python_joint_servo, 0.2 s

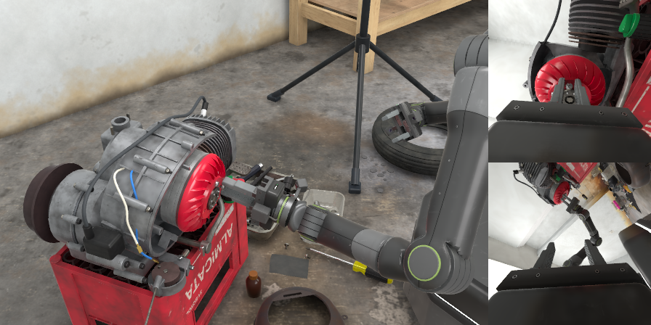R joints 26 3 37 102 -105 -165, 456 -36 315, -21 95 23, -67 3 -74, 58. L joints -20 35 96 -97 -38 44, 436 550 408, 86 48 20, 19 6 -98, 19. Torso joints 229. Camera -332 1044 1117, 67 -47 -58, -60 -80 -4
right.servo_j([0.445, 0.055, 0.650, 1.783, -1.834, -2.884])
right.gripper.move(0.058)
left.servo_j([-0.350, 0.610, 1.681, -1.689, -0.659, 0.775])
left.gripper.move(0.019)
torso.move(0.229)

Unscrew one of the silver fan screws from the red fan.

right.servo_j([0.446, 0.056, 0.649, 1.782, -1.834, -2.885])
left.servo_j([-0.345, 0.604, 1.667, -1.705, -0.656, 0.340])
left.gripper.move(0.008)
